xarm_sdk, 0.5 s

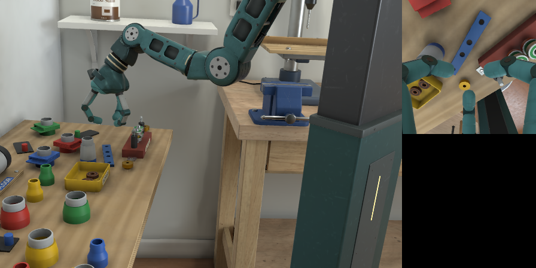R 502 170 97, 0 0 -100, -52 -85 0, 43, tips 0 -30 137, 26 15 136, -26 15 136. Base. Camera -500 880 501, 65 -69 -33, -72 -70 6
arm.set_servo_cartesian([501.7, 170.0, 96.8, 180.0, -0.1, -31.3])
arm.set_gripper_position(248)
arm.move_thumb(0.0, -30.2, 136.5)
arm.move_index(25.8, 14.9, 136.4)
arm.move_middle(-25.7, 14.8, 136.5)
base.move(0.0, 0.0, 0.0)

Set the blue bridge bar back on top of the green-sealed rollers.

arm.set_servo_cartesian([502.3, 170.1, 47.8, 180.0, -0.1, -31.2])
arm.set_gripper_position(250)
arm.move_thumb(0.0, -30.7, 137.0)
arm.move_index(25.5, 15.2, 136.3)
arm.move_middle(-25.4, 14.9, 136.5)
base.move(0.3, 0.0, 0.0)
